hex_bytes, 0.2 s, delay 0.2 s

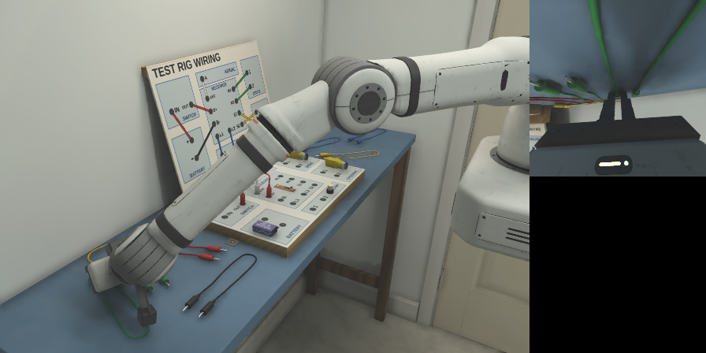R -281 510 666, -50 62 61, -78 -1 -63, 10. Base. Camera 1346, 0 43 90, 100 0 0

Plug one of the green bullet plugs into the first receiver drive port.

724804758800800800FFF800800800
